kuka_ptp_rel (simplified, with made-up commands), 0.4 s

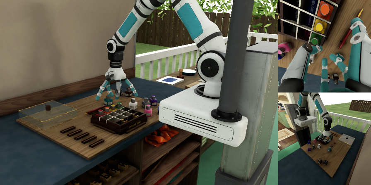R joints 2 32 106 -1 42 31, 581 -24 103, 0 -1 -100, 84 -54 1, 31, tips 0 -23 147, 99 -32 140, 14 19 146, -14 19 147, -99 -32 140. Torso joints 784. Base. Camera -302 942 560, 57 -76 -32, -79 -61 4

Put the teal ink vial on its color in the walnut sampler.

PTP_REL {A1 3.23, A2 9.79, A3 -17.36, A4 0.67, A5 7.84, A6 -12.61}
GRIP(31.9)
SET_index({index_x 9.4, index_y -3.3, index_z -7.2})
SET_ring({ring_x 0.5, ring_y -0.4, ring_z -1.1})
SET_little({little_x -9.4, little_y -3.3, little_z -7.2})
